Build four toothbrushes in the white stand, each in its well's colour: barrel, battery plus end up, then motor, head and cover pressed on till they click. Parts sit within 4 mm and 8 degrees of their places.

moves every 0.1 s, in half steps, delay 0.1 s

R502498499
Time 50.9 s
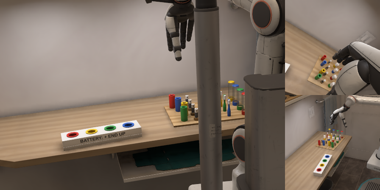C519 R526584606500600500496500600136t521485675i530648677m506649678r482650673l460647646e579539482

hold
Ri501500500m501500500r500485502l500497502
Ri503500500m502500500r501441491l502469509
Ri503500500m503500500r502417458l509424494
R502500499r503432425l510415454
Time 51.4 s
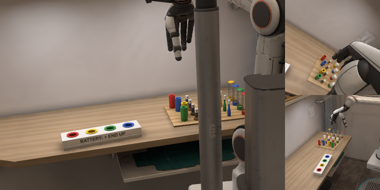C519 R526584606500600500496500600136t521485675i532648677m507649678r483605669l462624654e579539482

Rr502471436l506448436
Rr501495468l501487452
Rr501500492l500501483
Ri501498501r501500497l501502492
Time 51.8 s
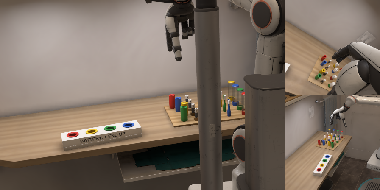C519 R526584606500600500496500600136t521484675i533648677m509649678r485557596l469554590e579539482

R502500504t500506501i501491501m500494500l501501495
R501504508t500511502i500486501m500488500r500500499
R501510513500502500500t500512501i500489500m500488500
R501512517t500512500i500490500m500488500
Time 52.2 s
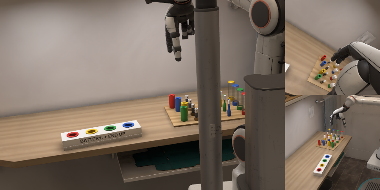C519 R526585608500600500496500600124t521493677i533636678m509640678r486557594l470555585e578539483

R500516524500502500500t500510500i500489500m500488500
R500518529500504500500t500511500i500489500m500488500
R499524533500504500500t500511500i500490500m500488500
R502526539501504502500t500510500i500489500m500488500
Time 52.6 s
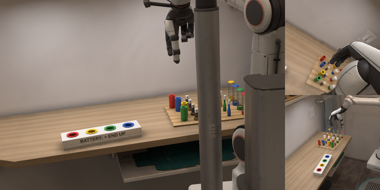C519 R526589613500600500499500600095t522507677i534622678m509625678r486557594l470555585e576539487

R501528541501506502500t500510500i500489500m500488500
R501526541502506499500t500510500i500489500m500488500
R501526541502504499500t500510500i500488500m500488500
R500528539503504501500t500510500i500487500m500488500
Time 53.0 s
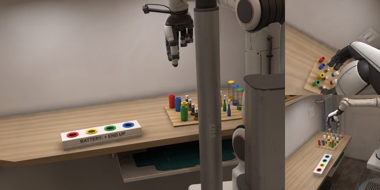C519 R526596624500600499503501600063t522522677i534606678m509607678r486557594l470555585e572538497

R500528539503506501500t500510500i500488500m500488500
R500528539502506499500t500510500i500494500m500495500
R503528540502504499500t500510500i500497500m500496500
R502528539501504502500t501510498i499493498m500494498r500500498l500500498
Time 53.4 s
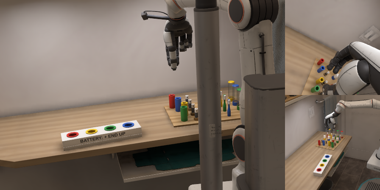C519 R526603633500600500506500600040t522534677i534595678m509597678r486557594l470555585e569539504

R500528539501504502500t500501500i500499500m500498500r499500500l501500500
R500528539502506499500t500503499i500499499m500499499
R500530539502506499500t501516496i499494498m500494498r500501498l500501498
R500528539t499501500i500502500m500501500r501500500l500501500
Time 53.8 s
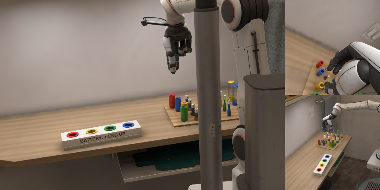C519 R525608641500600499510501600032t522539676i533592677m509593677r485557594l470555585e566540511

R501530537503504501500r500500501l500500501
R501530537503506501500
R501530537
R500530539502504499500
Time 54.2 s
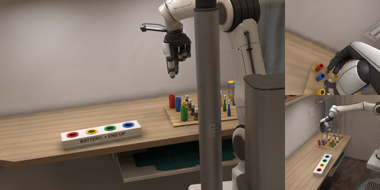C519 R525616650500600499513501599034t521539676i533594678m509594677r486557594l469556585e563542519

R499530538502506499500
R500530535
R500530535501504502500
R501532537501504502500
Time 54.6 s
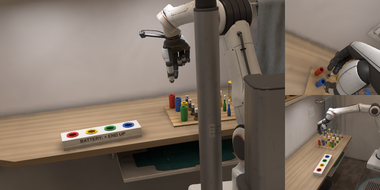C519 R525623659500600499516501599034t521539676i533594678m509594677r486557594l469556585e560545528

R500534535502504499500
R501534532502504499500
R500534530503504501500
R502536530503504501500
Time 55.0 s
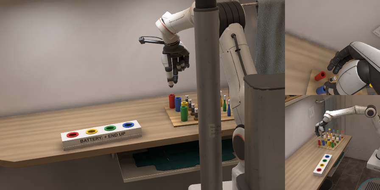C519 R524631667500600499519501598034t521539676i533594678m509595677r486557594l469556585e558550536

R503534525502504499500
R502532519
R501528513
R501522506501502502500
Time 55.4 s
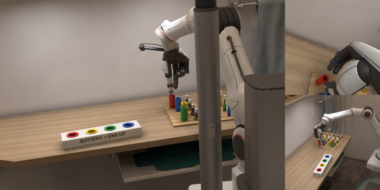C519 R524639672500600499521501598034t521539676i533594678m509595677r486557594l469556585e556554542

R501518502
R502512499
R502506499502500499500
hold
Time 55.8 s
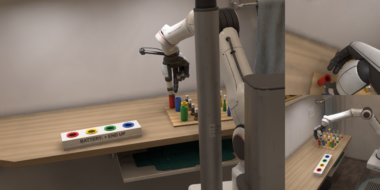C519 R524642673500600499522501598034t521539676i533594678m509595677r486557594l469556585e556555544

hold
R503498497
hold
R501500497
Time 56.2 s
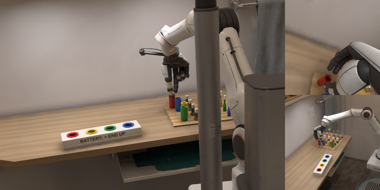C519 R524643673500600500522500598034t521539676i533594678m509595677r486557594l469556585e556555544

R502512495
R500522491t500503500i500498500m500498500
R501526493t500504500i500496500m500496500
R503522497t500504500
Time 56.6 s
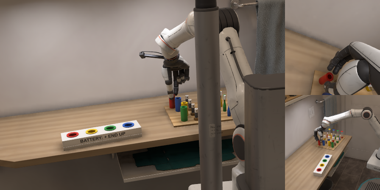C519 R524646672500600500522500598032t521540676i533593678m509593677r486557594l469556585e555555544

R503512497t500504500i500496500m500496500
Ri500496500m500496500
Rt500503500i500496500
R502498499t500503500i500496500m500496500
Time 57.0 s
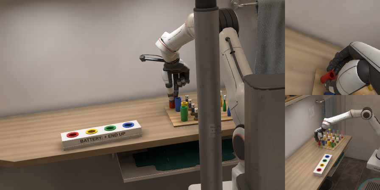C519 R524649672500600500522500598022t521544676i533589678m509588677r486557594l469556585e555555544

Rt500499500i500501500m500496501
hold
Rt501504499i500498499m500501499
Rt501509498i500495499m500500498r500500497l501500497
